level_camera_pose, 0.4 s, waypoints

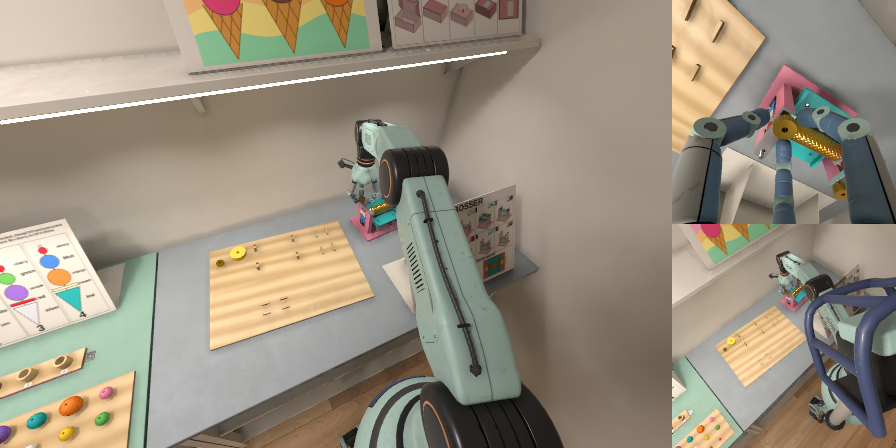R 96 609 714, 0 100 0, 86 0 51, 33, tips 0 -25 147, 21 12 146, -21 12 147. Base. Camera 754, 0 72 69, 100 0 0
R524652429500600500586500551033t500500500i500500500m500500500 B500500500

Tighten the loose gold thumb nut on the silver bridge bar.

R524652429500600501515499599033t500501499i501501500m501500499
